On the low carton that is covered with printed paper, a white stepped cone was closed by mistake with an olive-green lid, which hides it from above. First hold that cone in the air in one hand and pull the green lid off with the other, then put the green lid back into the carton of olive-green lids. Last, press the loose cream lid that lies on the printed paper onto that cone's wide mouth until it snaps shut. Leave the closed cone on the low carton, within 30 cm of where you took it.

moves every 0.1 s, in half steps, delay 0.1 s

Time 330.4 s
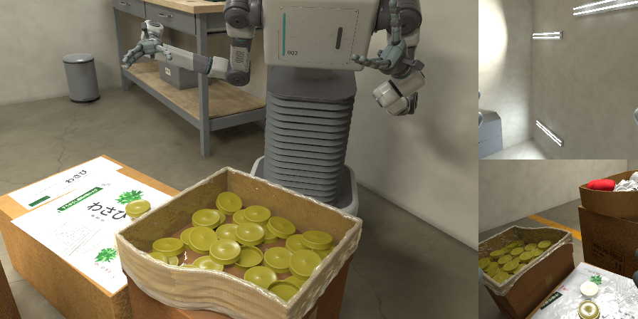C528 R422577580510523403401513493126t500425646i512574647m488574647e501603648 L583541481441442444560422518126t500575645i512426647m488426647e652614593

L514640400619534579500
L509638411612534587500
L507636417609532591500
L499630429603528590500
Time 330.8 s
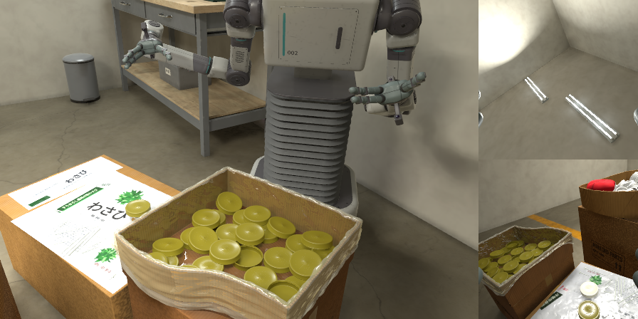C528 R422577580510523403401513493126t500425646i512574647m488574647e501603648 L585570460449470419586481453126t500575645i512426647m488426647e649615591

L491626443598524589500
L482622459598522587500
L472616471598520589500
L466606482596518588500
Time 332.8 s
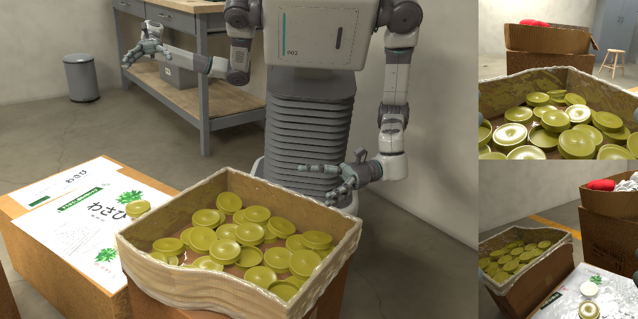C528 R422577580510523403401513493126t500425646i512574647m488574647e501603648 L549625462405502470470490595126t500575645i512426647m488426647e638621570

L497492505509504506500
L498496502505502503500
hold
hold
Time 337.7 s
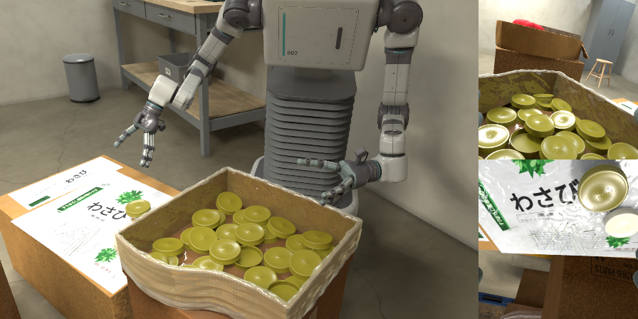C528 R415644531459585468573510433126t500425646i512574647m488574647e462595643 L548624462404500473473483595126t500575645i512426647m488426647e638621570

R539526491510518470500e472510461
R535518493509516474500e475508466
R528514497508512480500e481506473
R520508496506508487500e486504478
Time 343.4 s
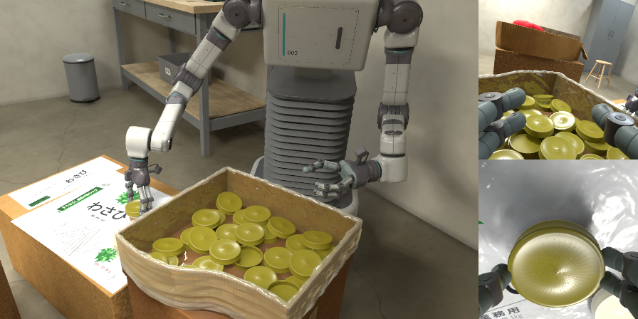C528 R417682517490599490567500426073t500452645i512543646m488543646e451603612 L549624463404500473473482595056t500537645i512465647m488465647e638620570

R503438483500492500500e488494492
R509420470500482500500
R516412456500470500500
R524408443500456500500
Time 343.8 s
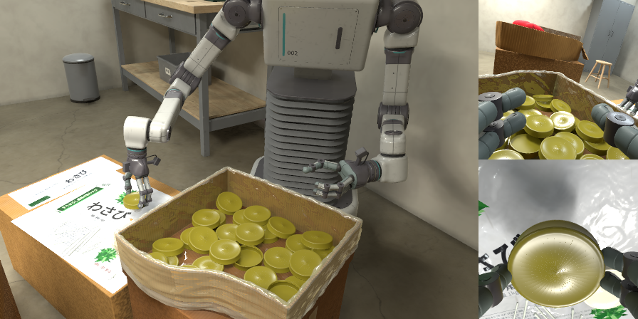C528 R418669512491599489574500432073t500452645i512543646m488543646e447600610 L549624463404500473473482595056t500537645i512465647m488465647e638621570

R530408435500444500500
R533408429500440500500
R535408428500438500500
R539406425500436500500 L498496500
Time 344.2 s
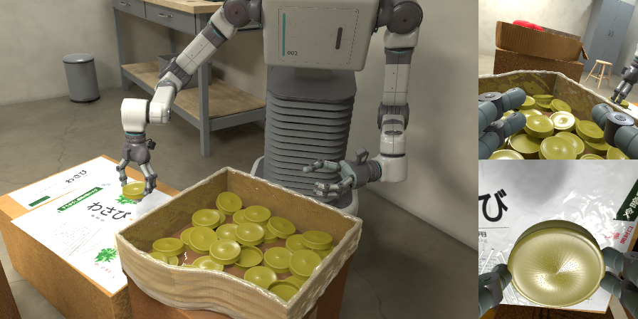C528 R424651498495599487594500466073t500452645i512543646m488543646e439594600 L549624463404500473473483595056t500537645i512465647m488465647e638621570

R540412429500438500500e483480424 L496496499
R552420433500438500500 L487496498t500499500i500501500m500501500
R570432440500440500500 L479498496
R593444446500438500500 L468498492
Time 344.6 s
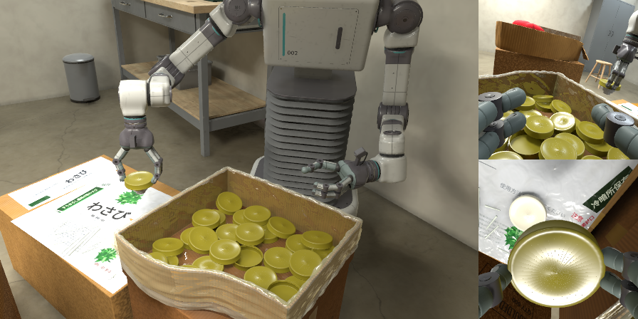C528 R433634484501599486599500510073t500452645i512543646m488543646e436590586 L547623462404500473473482595055t500537645i512465647m488465647e636621569

R611456450500438498500 L463496489
R620464457500440498500 L459496489
R628466457498440500500 L459496489
R631468459498440500500 L464498491
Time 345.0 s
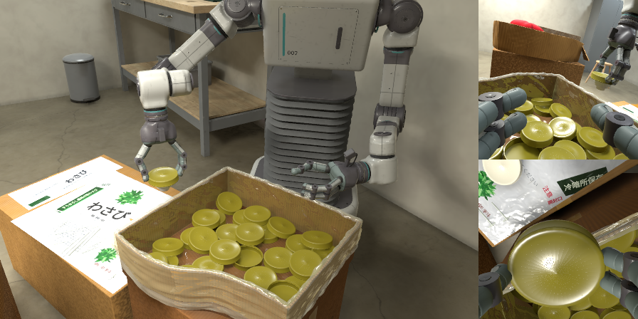C528 R456626473507599488586500551073t500452645i512543646m488543646e439590572 L539624460404500473474483595054t500537645i512465647m488465647e631621565

R633468459500438500500e545506416 L468496492
R627468460500440500500e551502415 L478496494
R631468459500438498500e544484410 L485496497
R627468460500440498500e538468411
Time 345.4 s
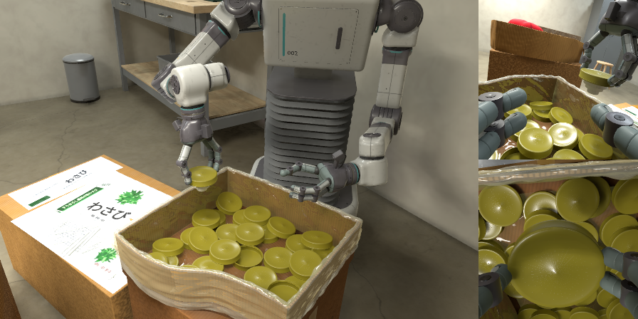C528 R483620464511599492555500583073t500452645i512543646m488543646e448589555 L532624458404500473473482595054t500537645i512465647m488465647e628621562

R627468460500440500500e550468411
R617472463498446500500e549464417
R600476469498454500500e540458431
R571480478500466498500 L500498502
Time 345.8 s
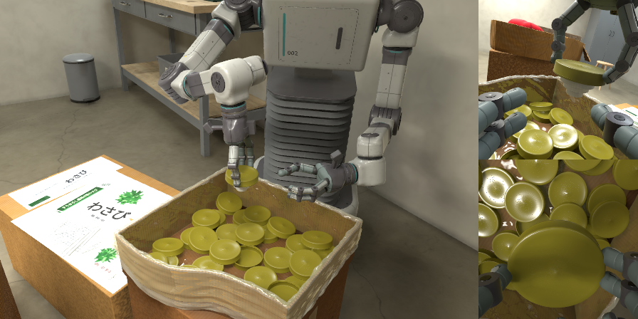C528 R508615456513599497518500598073t500452645i512543646m488543646e456581538 L532623458404500473473482595054t500537645i512465647m488465647e628621562

R546486487500478498500
R522494496
hold
hold
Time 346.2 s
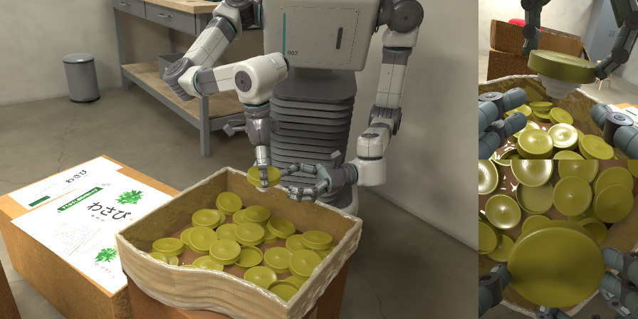C528 R516613453514599499504500600073t500452645i512543646m488543646e460579534 L532624458404500473473482595054t500537645i512465647m488465647e628621562

hold
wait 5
L489496498
L477496494
L461494489502500500500
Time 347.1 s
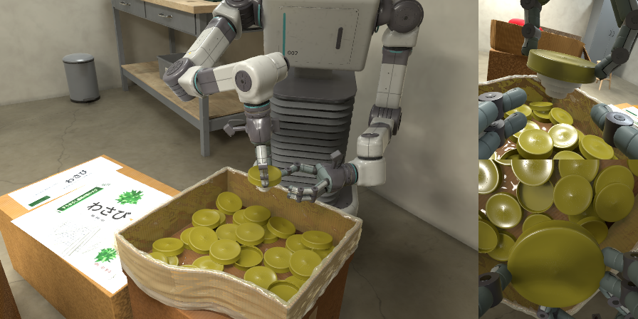C528 R516613453514599499504500600073t500452645i512543646m488543646e460579534 L530623457404500473474482595054t500537645i512465647m488465647e626621561

L453494487
L448492485502498502500
L455492488
L470488493
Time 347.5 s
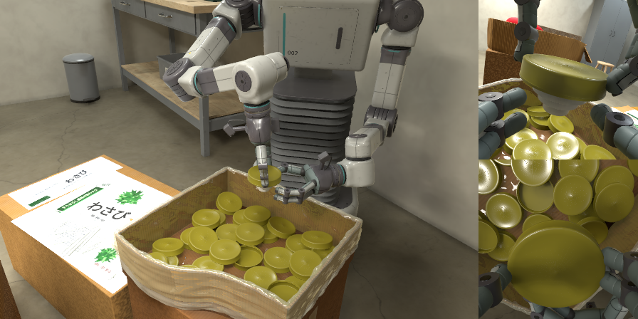C528 R516613453514599499505500600073t500452645i512543646m488543646e460580534 L521623454404499472473481594054t500537645i512465647m488465647e620620557

R500496502 L485486499
L498486500t500499500
L500488500
hold
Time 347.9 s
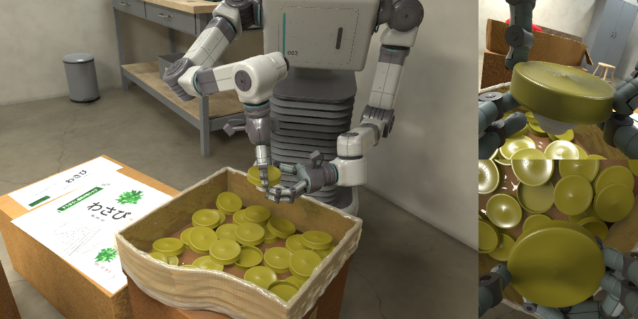C528 R516613453514599499504501600073t500452645i512543646m488543646e460579534 L518621454404500472473481594054t500537645i512465647m488465647e619620556

hold
Lm500505500
hold
Lm500505500
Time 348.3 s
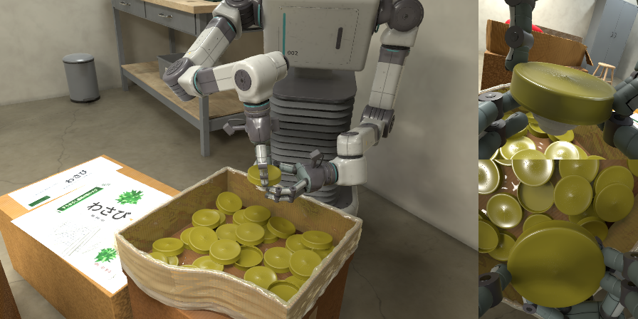C528 R516613453514599499505500600073t500452645i512543646m488543646e460579534 L518621454404500472473481594053t500537645i512465647m488468647e619620556

Lm500505500
Lm500505500
Lm500505500
Lm500505500
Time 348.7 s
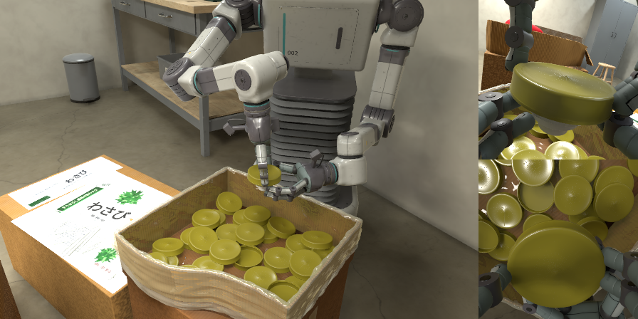C528 R516613453514599499505500600073t500452645i512543646m488543646e460579534 L518621454404500472473481594050t500537645i512465647m488474647e619620556

Lm500505500
Lm500505500
Lt500484497i500512498m500511497
Lt500467489i500525494m500523491
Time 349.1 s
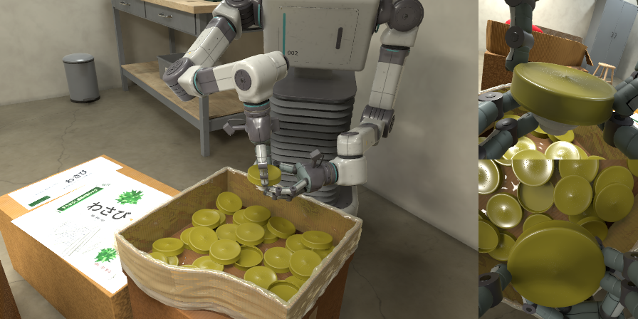C528 R516613453514599499505500600073t500452645i512543646m488543646e460579534 L518621454404500472473481594047t500536645i512466647m488477647e619620556

Lt500456480i500534489m500532485
Lt500458481
Lt500458481i500534488m500533485
R499502504500498502500 Lm500533485
Lt500461482
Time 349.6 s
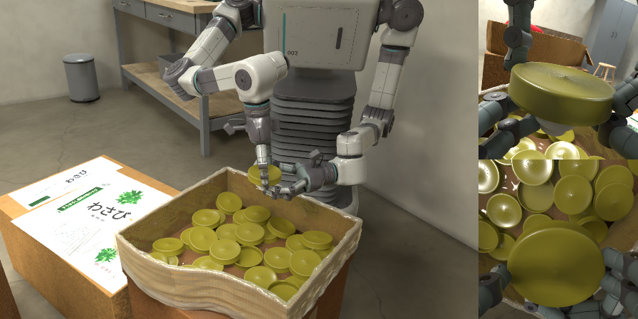C528 R516612453514599499505500600073t500452645i512543646m488543646e460579534 L518621454404500472472481594038t500530644i512470646m488479646e619620556

hold
L502494500502502500500
hold
hold
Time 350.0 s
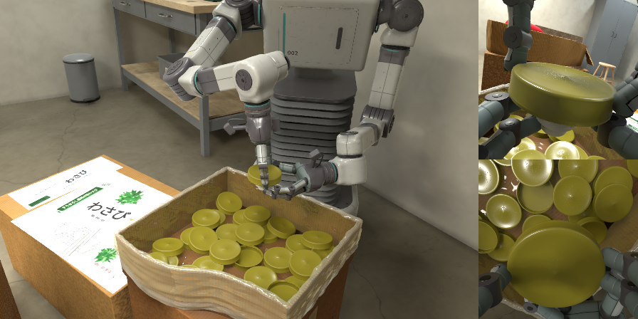C528 R516612453514599499504500600073t500452645i512543646m488542646e460579534 L518621454404500472473481594037t500530644i512471646m488480646e619620556

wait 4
R498500513
R496498521
R496498519
hold
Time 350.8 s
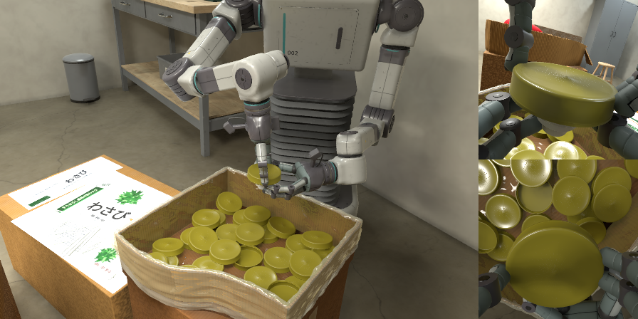C528 R516612455514599499505500600073t500450645i512540647m488540647e459579535 L517621454404500473473482595037t500531644i512472646m488481646e619620556

Ri500466491m500466491
hold
R498502509
R496500513e491498504
R495500517e483492505
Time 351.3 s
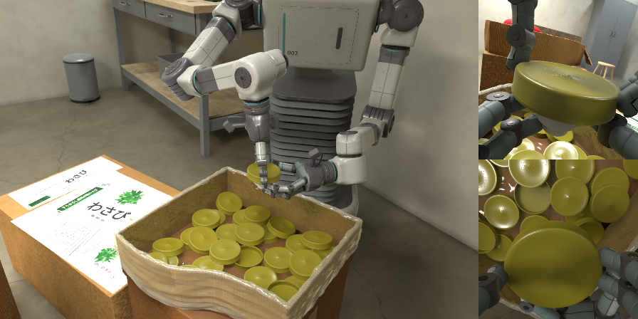C528 R515612455514599499504501600073t500450645i512540646m488540647e458579535 L517621454404500473473482595037t500531644i512472646m488481646e619620556

R495500515 Lt500460481i500529489m500529486
hold
R498502511
hold
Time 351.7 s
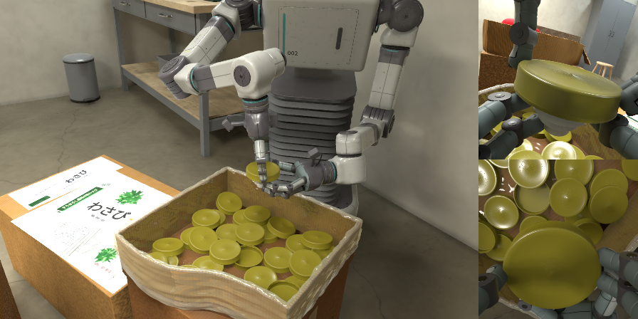C528 R515611456514599498504501600073t500449645i512539646m488539646e456578536 L517621455404500474474482595037t500532644i512473646m488482646e619620556

L500496502500500500500
hold
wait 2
L500496502500500500500
hold
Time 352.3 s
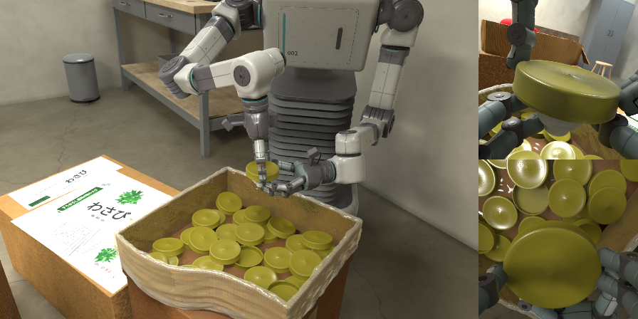C528 R515611457514599499504501600073t500449645i512540646m488540646e456578536 L517621456403500474475482595037t500531644i512473646m488482646e619620557

L502496500
R501502504500500500500
L500496502500500500500
L500496502
hold
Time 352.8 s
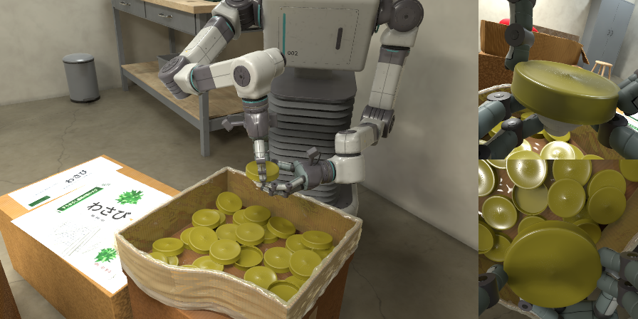C528 R515611457514599499504501600073t500449645i512540646m488540646e456578536 L516621456403500474475483595036t500531644i512473646m488482646e619620557

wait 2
R502502502 L506498491502498502500t500476493i500517495m500517494
R502502498 L513498483502496502500t500498500i500502500m500502500
R503504495 L512498486t500501500i500499500m500499500
R503504493 L506498491500498498500t500500499i500498500m500498500
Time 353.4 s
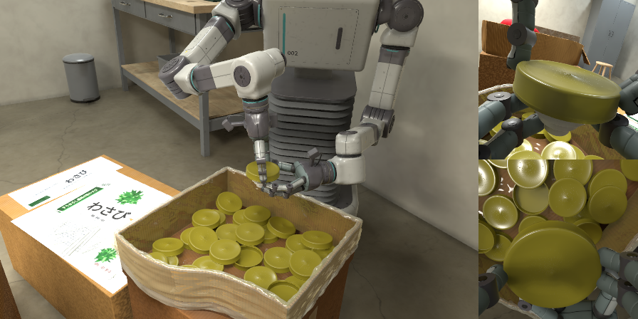C528 R515612456514599499504501600073t500449645i512540646m488540646e457578535 L518621454404500473474483595040t500535645i512473646m488482646e619620556

R503504493 L503498495498500498500t500498499i500497500m500498500
R505504493 L502496500496500499500t500499500i500497500m500497500
R503502493 L502496502t500502500i500495500m500490500
R501500496 L500496502498500500500t500504501i500495500m500484500
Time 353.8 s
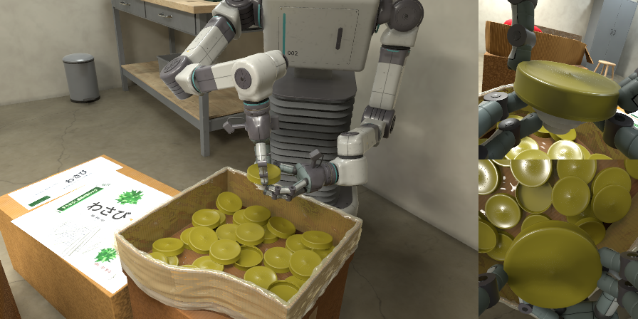C528 R516612454514599499504500600073t500450645i512540646m488540646e458578534 L518621453404500473473485595046t500536644i512468646m488478646e620620556

R500496500 L500494502t500504501i500496500m500486500
L500494502t500504501m500494500
R500494502 L500492502t500498500
Lt500492499i500505499m500506499
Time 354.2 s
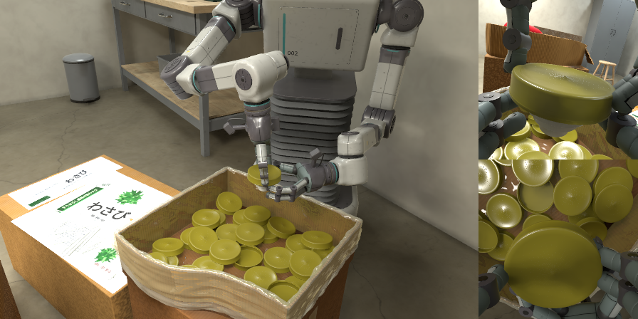C528 R516612453514599499504500600073t500450645i512540646m488540646e458578534 L518621453404500473473485595059t500540645i512463646m488464646e620620555

Lt500477495i500517497m500517497
R500496502 Lt500465488i500528493m500526493
Lt500471490i500526494
R500498502 Lt500475492m500515496
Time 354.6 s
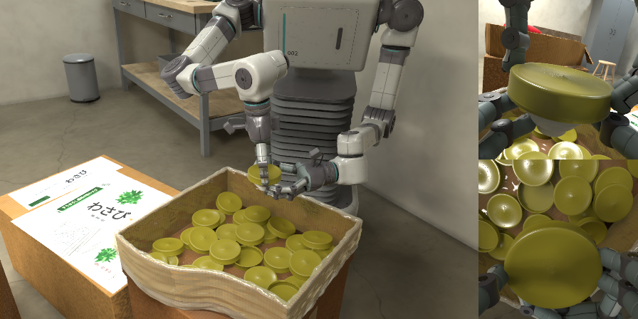C528 R516612453514599499504501600073t500450645i512540646m488540646e458577534 L518621454404500473473485595040t500529644i512466646m488477644e620620556

Lt500487497i500517497m500507499
Lt500498501i500511499m500493504
Lt500502501i500508499m500490503
Lt500503501i500507499m500490503
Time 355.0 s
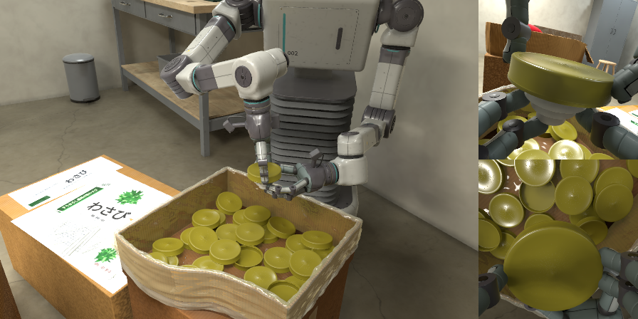C528 R516611453514599498504501600073t500450644i512540646m488540646e458577534 L518621454404500473473485595031t500524643i512469646m488483644e620620556

Lt500503501i500506499m500494501
Lt500503501
Li500505499m500499500
hold
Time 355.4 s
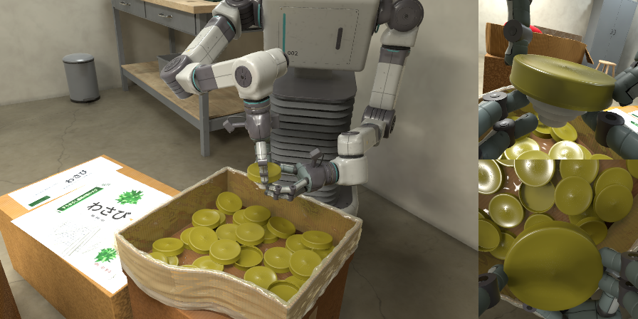C528 R516611453514599499504501600073t500451644i512541646m488540646e458577534 L518621453404500473473485595041t500530645i512469646m488475646e620620555

hold
Li500505499m500499500
hold
L500494502i500505499
hold
R503504504 Li500505499
R503500504
R503496504
R502492502 Lt500499500
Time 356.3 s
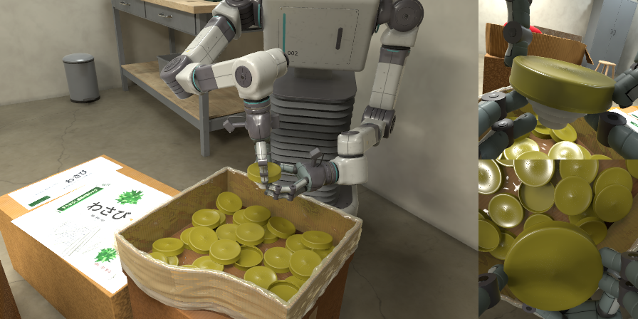C528 R516611453514599499504501600073t500450644i512540646m488540646e458577533 L518620453404500473473485595042t500531645i512468646m488474646e620620555

R502490502
Lt500497500i500506499m500501500
hold
hold
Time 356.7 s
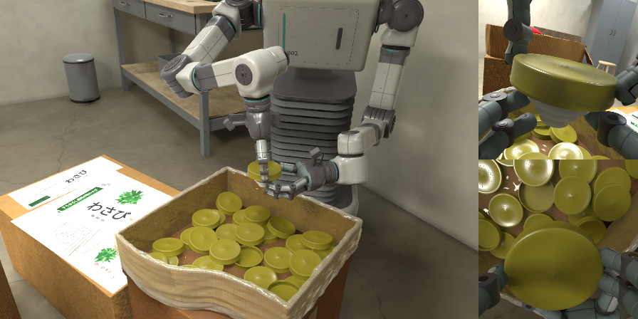C528 R516610453514599499504500600073t500451644i512541646m488541646e458577533 L518620453404500473473485595041t500530645i512469646m488475646e620620555

Li500506499m500501500
Lt500497499
R500492502 Lm500501500
R500486502
R500478502
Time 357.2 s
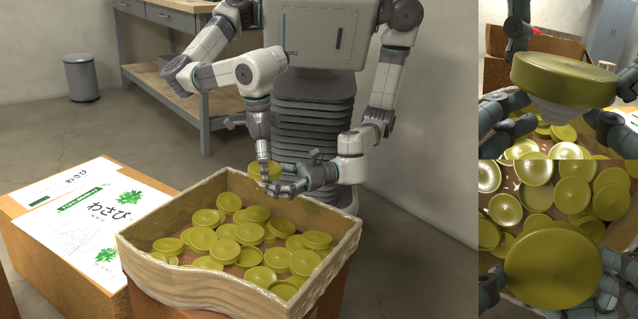C528 R516609453514599499504500600073t500451644i512541646m488541646e458576533 L518620453404500473473485595038t500529645i512472646m488476646e620620555

R500472502e496480491 Lt500498500m500501500
R502470502e492472489 Lt500498500i500503500
R500474502e492474489
R500484502e497486493
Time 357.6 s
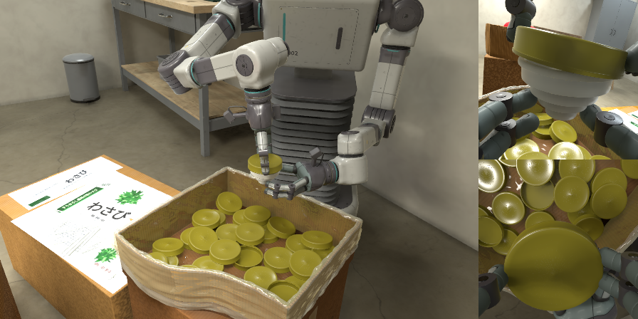C528 R516604453514599499504501600073t500451644i512541646m488541646e457572532 L518620453404500473473485595034t500527645i512475646m488476646e620620555

hold
Lt500499500m500501500
hold
Lt500500501i500499501m500499501
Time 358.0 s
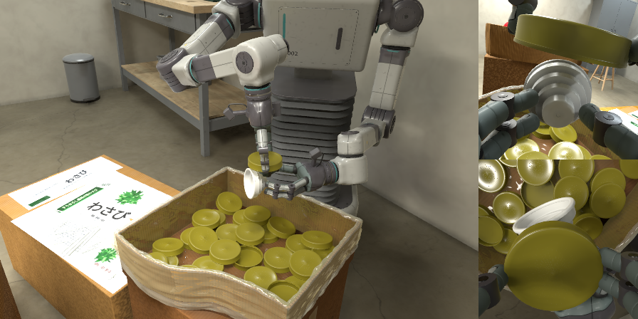C528 R516603453514599499504500600073t500451644i512541646m488541646e456571531 L518620453404500473473485595032t500526645i512476645m488477646e620620555

Lt500497501i500503501m500503501
hold
Lt500495500i500504500m500504500
Lt500495500i500505500m500505500
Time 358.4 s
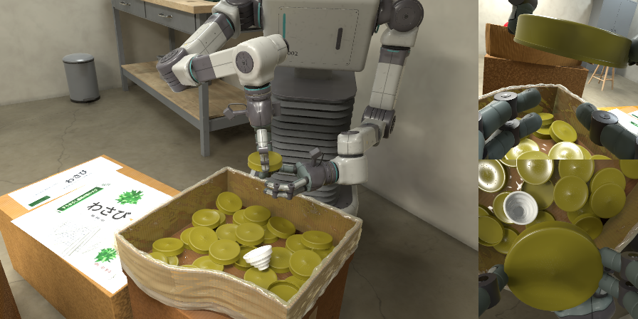C528 R516603453514599499504500600073t500451644i512541646m488541646e456571531 L518620453404500473473485595027t500523645i512478646m488480646e620620555

Lt500495500i500505500m500505500
Lt500495500i500504500m500505500
Lt500495500i500505500m500505500
Lt500495500i500505500m500505500
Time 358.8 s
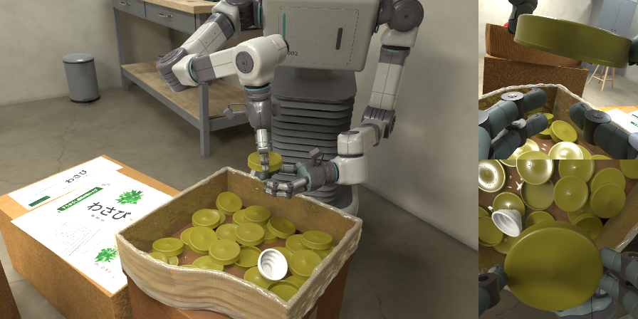C528 R516603453514599499504500600073t500451644i512541646m488541646e456571531 L518620453404500473473485595015t500517645i512484646m488485646e620620555

Lt500495500i500505500m500505500
Lt500495500i500505500m500505500
Lt500495500i500505500m500505500
Lt500495500i500505500m500505500
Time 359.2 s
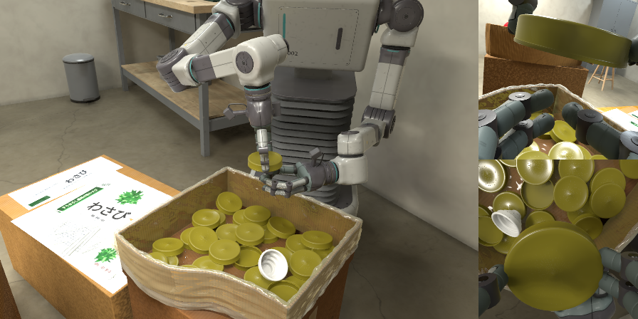C528 R516603453514599499504500600073t500451644i512541646m488541646e456571531 L518620453404500473473485595003t500510645i512489647m488491647e620620555

R498498500500502500500 L505496503t500495500i500505500m500505500
R491500498500506500500 L513494506i500505500
R489500498500506500500 L515496505t500494497i500504498m500505498
Lt500482490i500514493m500515493
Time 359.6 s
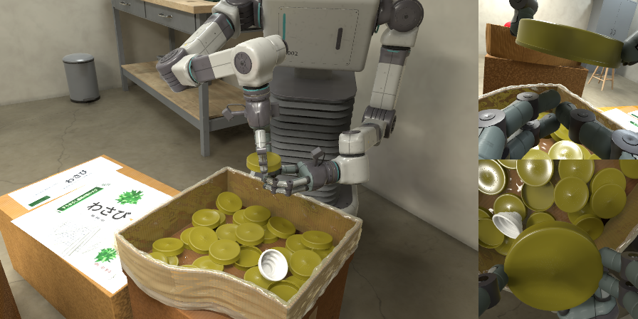C528 R514604453514599499507500600073t500451644i512541646m488541646e456572532 L520620454404500473473485595000t500506645i512495646m488495647e621620556

L502496502t500470479i500524486m500525485
Lt500477486i500518491m500519490
R500498502 Lt500485491i500512494m500513493
R498502500 Lt500494496i500505497m500506497
